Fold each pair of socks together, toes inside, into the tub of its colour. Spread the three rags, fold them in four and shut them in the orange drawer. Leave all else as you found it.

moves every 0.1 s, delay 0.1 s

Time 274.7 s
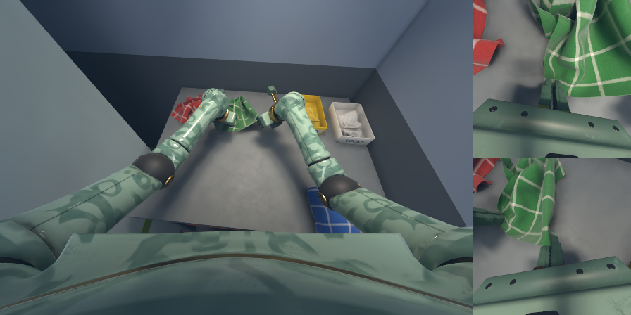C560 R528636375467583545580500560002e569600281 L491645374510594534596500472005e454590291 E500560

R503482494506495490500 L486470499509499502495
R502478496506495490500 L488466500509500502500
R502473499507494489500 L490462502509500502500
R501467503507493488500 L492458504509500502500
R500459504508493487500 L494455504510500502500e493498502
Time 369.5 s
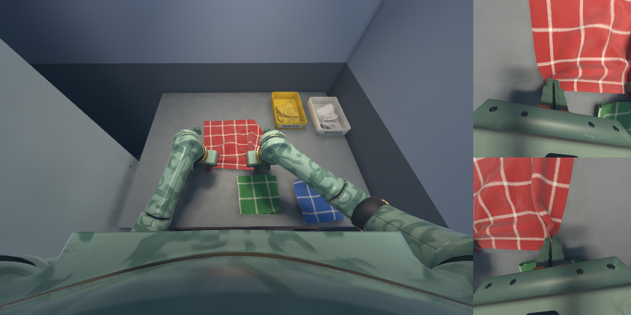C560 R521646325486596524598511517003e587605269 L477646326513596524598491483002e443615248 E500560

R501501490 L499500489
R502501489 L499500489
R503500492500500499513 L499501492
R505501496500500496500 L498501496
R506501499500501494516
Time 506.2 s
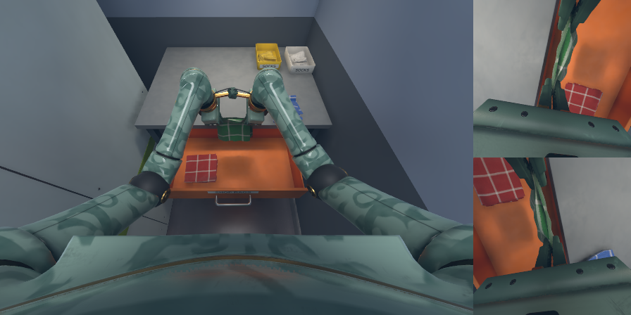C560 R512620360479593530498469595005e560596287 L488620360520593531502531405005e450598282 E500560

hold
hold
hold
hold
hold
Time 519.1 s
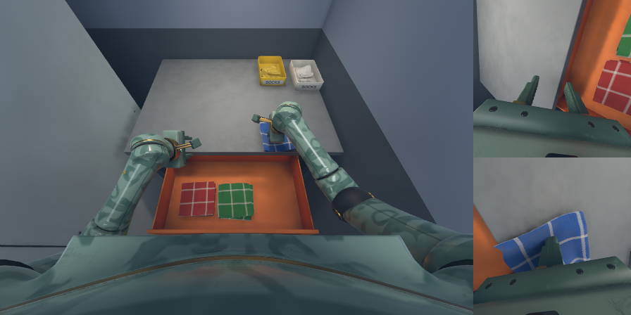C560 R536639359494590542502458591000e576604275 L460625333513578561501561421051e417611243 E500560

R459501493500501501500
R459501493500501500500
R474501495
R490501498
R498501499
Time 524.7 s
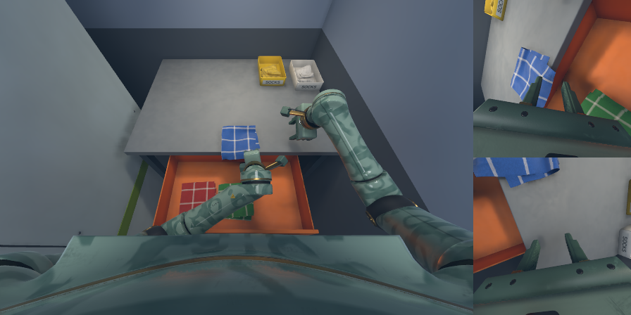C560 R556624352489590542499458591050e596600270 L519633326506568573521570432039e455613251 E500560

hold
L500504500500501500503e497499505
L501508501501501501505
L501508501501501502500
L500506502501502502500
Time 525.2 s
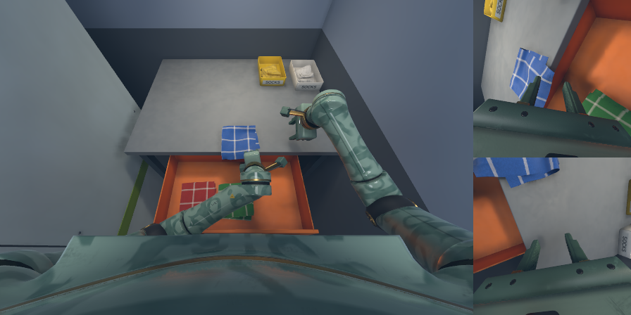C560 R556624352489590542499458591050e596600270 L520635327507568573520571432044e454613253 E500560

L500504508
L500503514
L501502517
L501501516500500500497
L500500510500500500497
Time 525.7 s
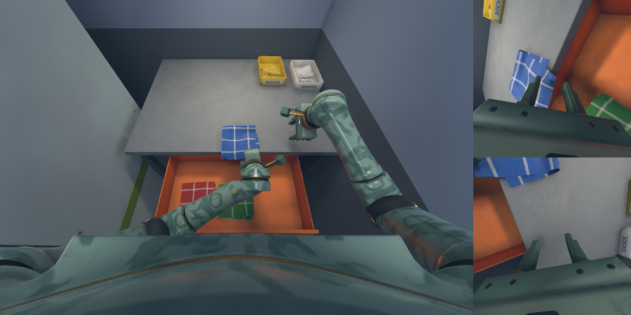C560 R556624352489590542499458591050e596600270 L520637332507567574518572433044e453612257 E500560

L500499503
hold
L500499499500500500487
hold
L500499500500500500489
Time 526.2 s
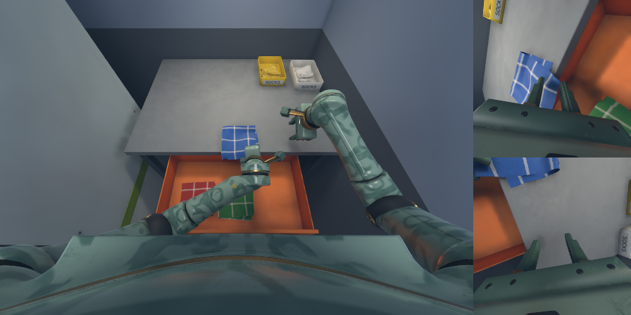C560 R556624352489590542499458591050e596600270 L520637334507567574518572433031e454611258 E500560

hold
L500499500500500500490
hold
L500498500500500500495
L500498499500500500495
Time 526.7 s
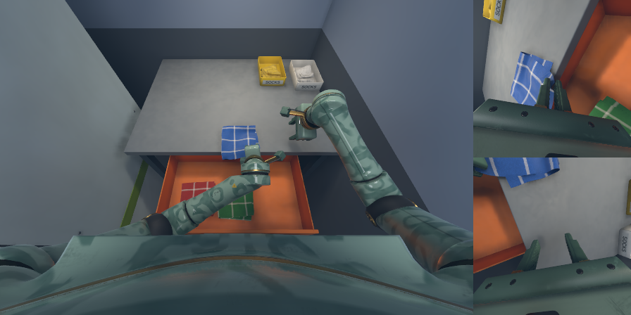C560 R556624352489590542499458591050e596600270 L520637334507568573518572433010e454611258 E500560

hold
L500499499
hold
L500499500
L500499500
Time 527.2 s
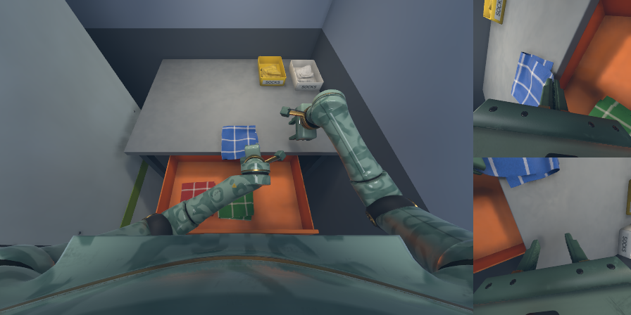C560 R556624352489590542499458591050e596600270 L520637334507568573518572432002e454611258 E500560

hold
hold
L496489503499494495500
L492480506498489491500
L490476507497487490500
L490478506497487491500
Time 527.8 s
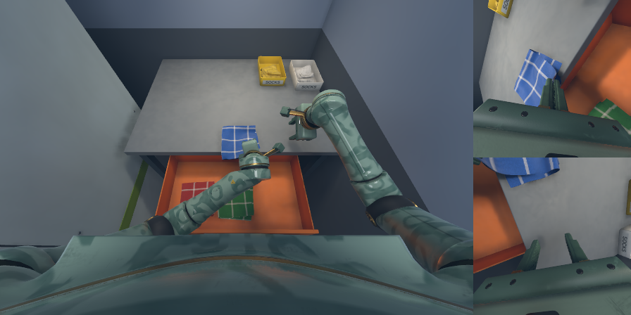C560 R556624352489590542499458591050e596600270 L518631336505568573530568434002e456611257 E500560

L494486504498492494500
L497495501
hold
hold
hold
hold
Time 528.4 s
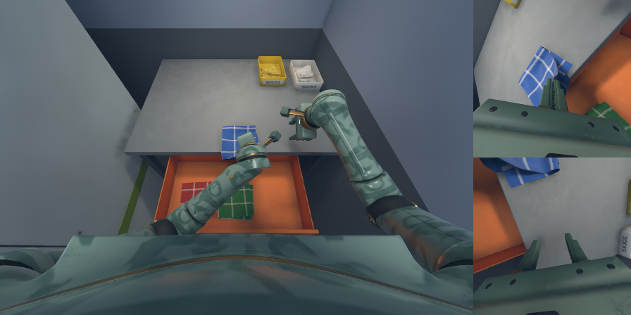C560 R556624352489590542499458591050e596600270 L516627337503570571541564435002e460611256 E500560

L500499500500499500500e498500504
L497499501499497499500e497499506
L492497502497493496500e496498508
L487495503496488492500e494497510
L483493503494484489500e491497514
L480492504494481486500e487496517
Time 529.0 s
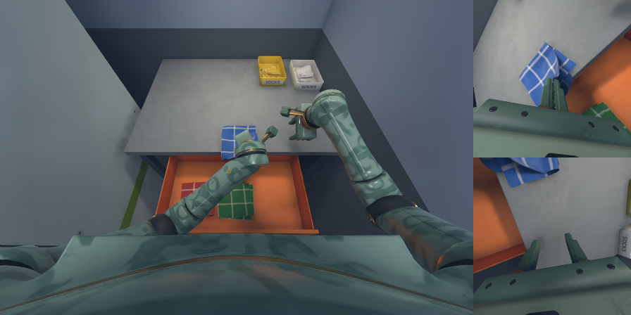C560 R556624352489590542499458591050e596600270 L513626338501572569551559438002e458610259 E500560

L478490504494478483500e483495519
L477487504495477482500e480493520
L476485504496476481500e476492520
L476485503498476480500e473492519
L477485503500477481500e471491517
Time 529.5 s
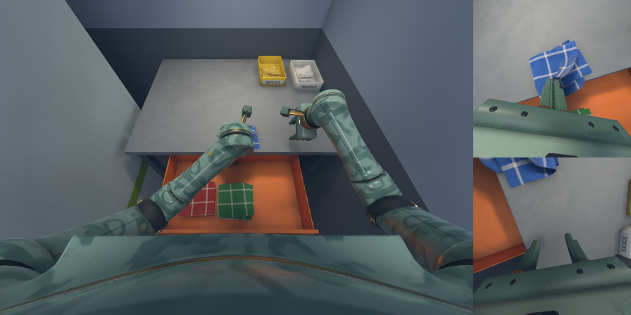C560 R556624352489590542499458591050e596600270 L501620340499579562586533461002e448607268 E500560

L479485502501479483500e472490515
L481485501502481485500e474490513
L484488500502485488500e477491510
L488491501502489491500e483493507
L493495500501493495500e490495504
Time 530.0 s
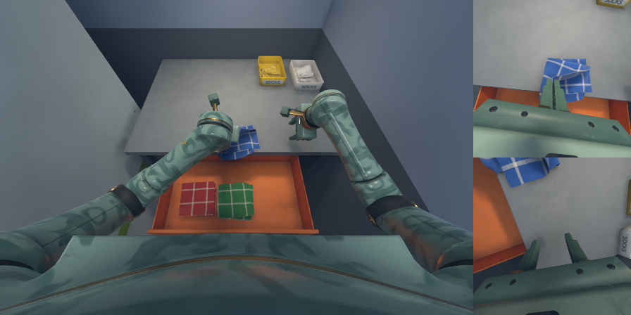C560 R556624352489590542499458591050e596600270 L491612341499577564600505495002e434603276 E500560

L497497500500497498500
hold
hold
hold
hold
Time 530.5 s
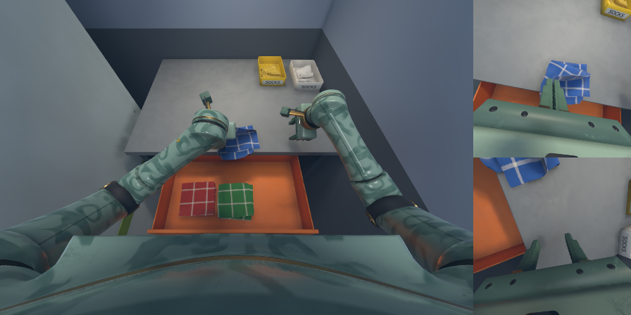C560 R556624352489590542499458591050e596600270 L489611341499577564600500501002e431601277 E500560

L499501499500498499500
L495506499498493495500
L488513498495482487500
L478521497493470477500e504518472
L467528497494459468500e497521460
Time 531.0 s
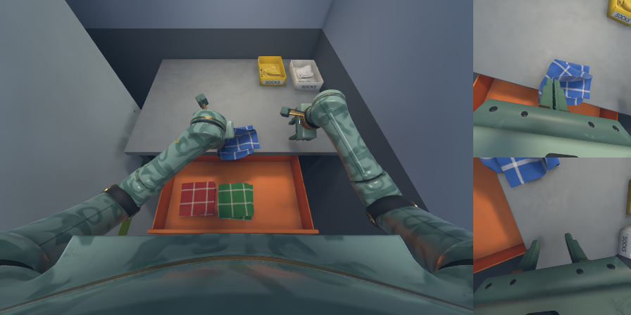C560 R556624352489590542499458591050e596600270 L486614341498579561599492513002e432603274 E500560

L457529497499454463500e486519452
L453524497505456464500e478515449
L455518497509463471500e476509452
L460513497510471478500
L468509497509478484500
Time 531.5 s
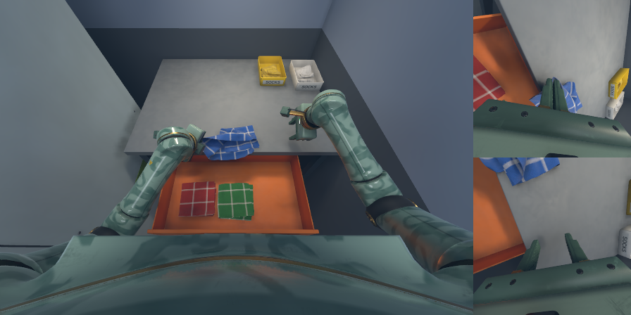C560 R556623352489590542499458591050e596600270 L465627339503578563544443569002e425612250 E500560

L476506497507485490500
L488502498504493496500
L496500499
hold
L500500500500500500500
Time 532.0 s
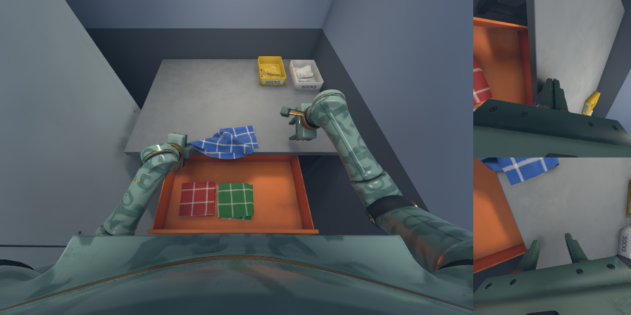C560 R556624352489590542499458591050e596600270 L455630338500571571517430570002e421612239 E500560

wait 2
R489500489504500501497 L501500499
R478502477507499501495
R472503473509499501500
R471504476509499501497
R471506478508499502500
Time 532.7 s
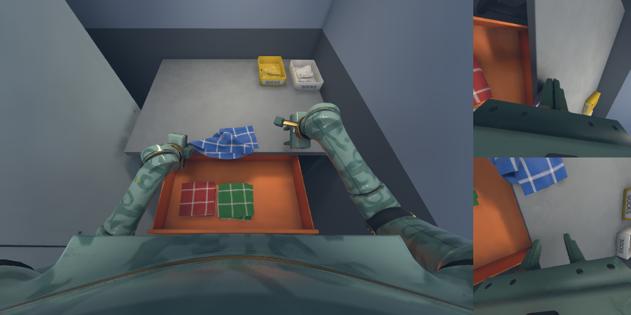C560 R548624345488586549499450587045e595604263 L455630338500571571517430570002e421612239 E500560

R470507479508499502500
R470509482508499501500
R470510483508500500496
R470512485507500500500
R470515486507500500500
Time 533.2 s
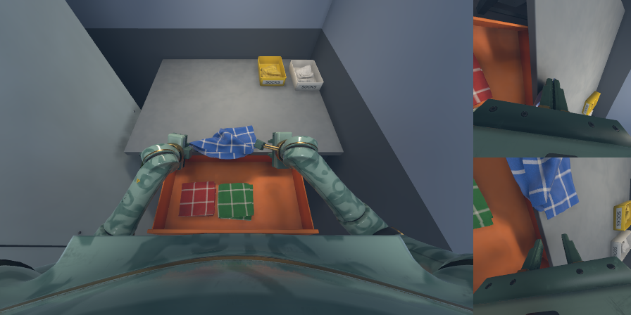C560 R533629334486578561500438578038e590610252 L455630338500571571517430570002e421612239 E500560

R469517488507500500500
R471517490507499500500
R481510494
R493504497502500500497
R500500499500500500497
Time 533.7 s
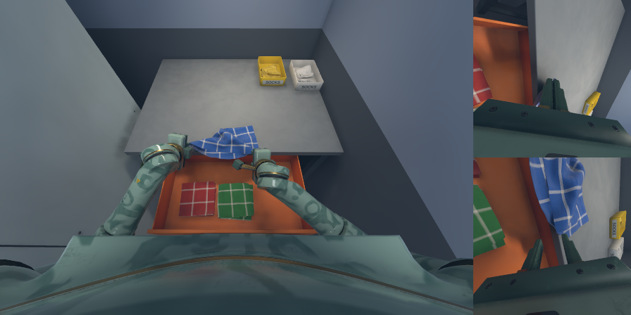C560 R518636328485570570499430571038e583613247 L455630338500571571517430570002e421612239 E500560

R501500500500500500500
hold
hold
hold
L495498499
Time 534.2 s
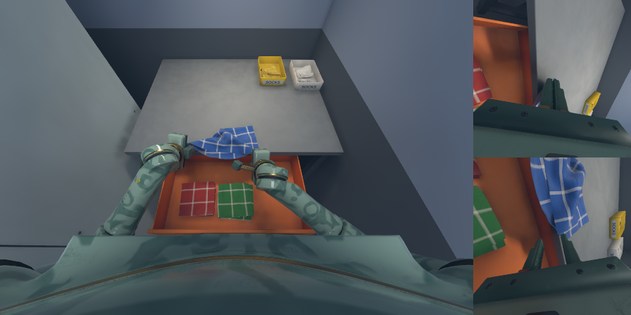C560 R518637328485570570499429571035e583613246 L455630338500571571517430570002e421612239 E500560

L491498497
L489498496
L489497496e489497497
L489497497e488496497
L490498497e491497497
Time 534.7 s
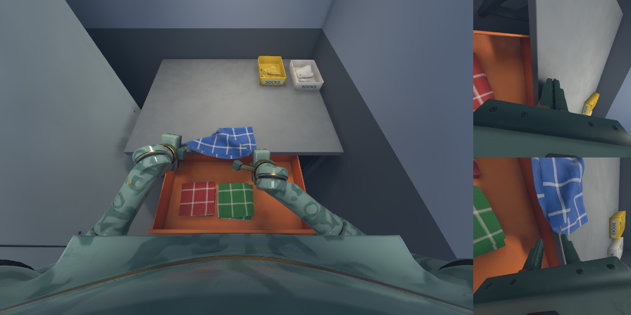C560 R518636328485570570499429571035e583613246 L450629337500571571517430570002e417611237 E500560

Le495498497
L498499499
hold
hold
hold
R494507507505502498523
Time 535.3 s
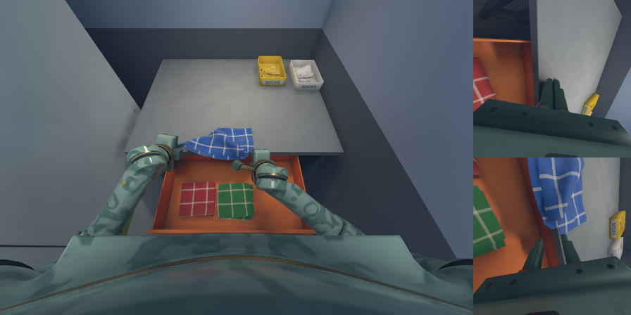C560 R518636328485570570499429571035e583613246 L448628336500571571517430570002e415610236 E500560

R489513515509504496526
R489513516507503497500
R492510514503501499529
R495507512
R496505510500500500528
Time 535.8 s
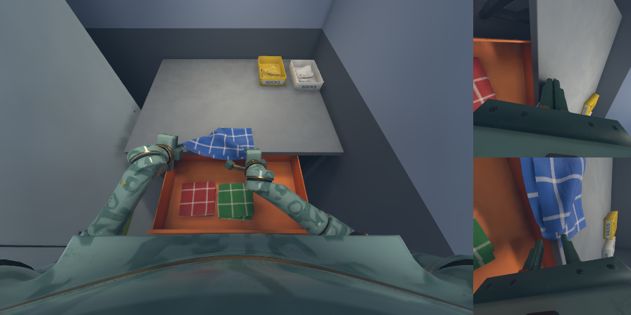C560 R514642335491564576499423564035e578614249 L448628336500571571517430570002e415610236 E500560

R498503510
R499502510
R499501509
R499500508
hold
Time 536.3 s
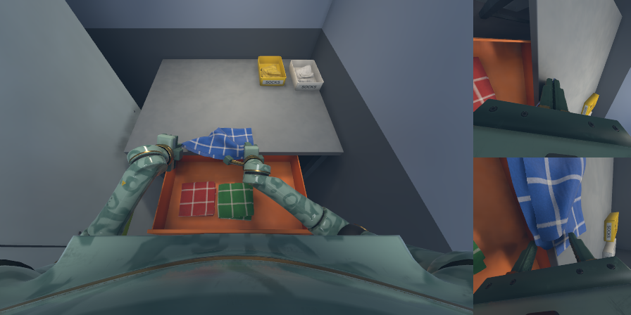C560 R513643340491564576499423564063e576613254 L448628336500571571517430570002e415610236 E500560

hold
hold
R500496499500500500495
R500494497500500500488
R501495495
R501497493500500500493
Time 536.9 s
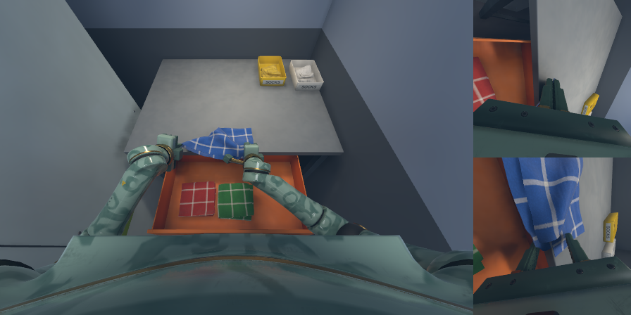C560 R513642341491564576499423564051e575613254 L448628336500571571517430570002e415610236 E500560

R501498493
R501499493500500500491
R501500494
R500500494500500500491
R500500495
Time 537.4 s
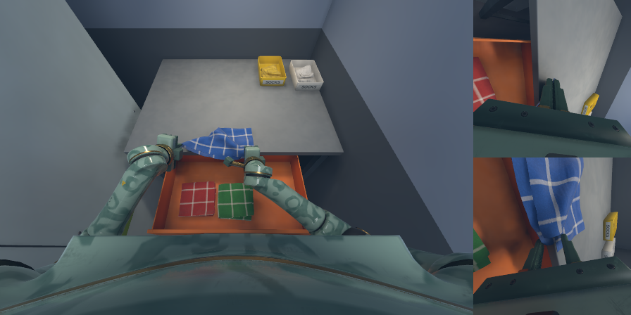C560 R513642337491564576499423564035e576613251 L448628336500571571517430570002e415610236 E500560

R500500496500500500491
hold
R500499498
R501499499500500500491
hold
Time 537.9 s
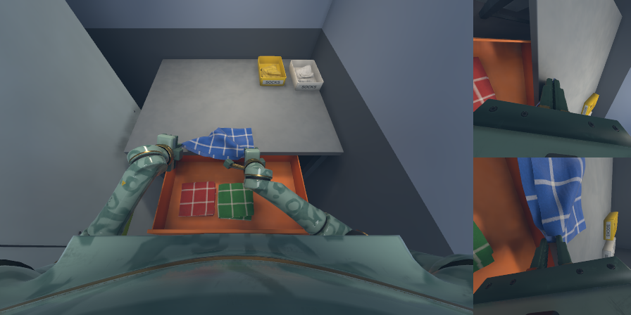C560 R513642335491564576499424564017e577614250 L448628336500571571517430570002e415610236 E500560

R500500499
R500500499500500500497
R500500499500500500497
R500499500
hold
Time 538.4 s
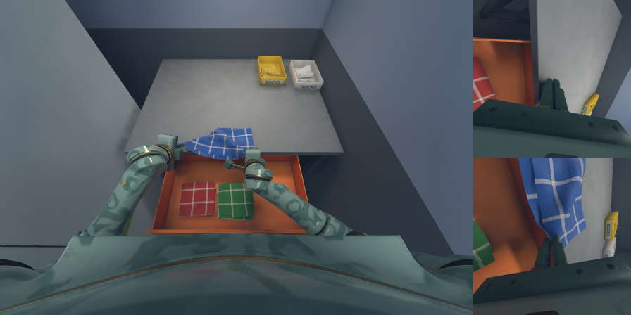C560 R513642335491564576499424564007e577614250 L448628336500571571517430570002e415610236 E500560

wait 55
R502490503 L501495502
R504479507 L502490504
R505473510 L503486507
R504473511 L504485508
R504472512 L504484509500499500500
